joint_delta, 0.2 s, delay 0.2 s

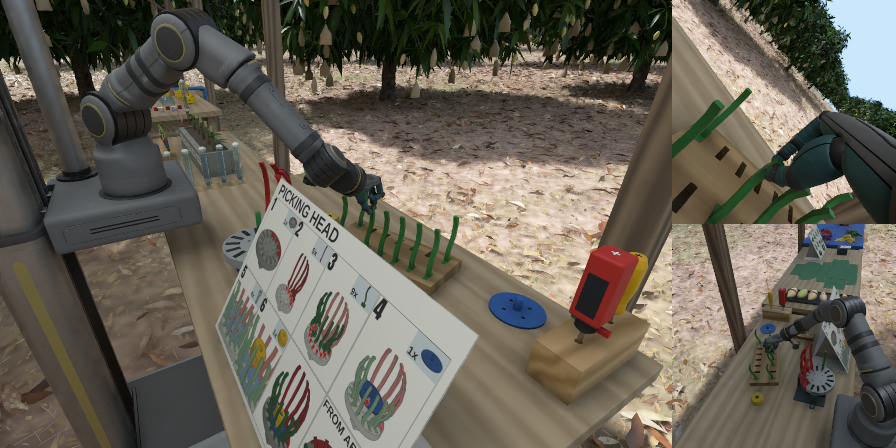R joints 54 50 9 88 75 45 -125, 519 -277 128, 31 10 -94, 90 27 33, 0, tips 13 29 105, 14 47 106, 6 36 62. Torso joints 591. Base. Camera 72 -899 479, 44 77 -46, 87 -49 0

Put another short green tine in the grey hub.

R499490498503496502509500t501509497i502490497m500500497 B500500500
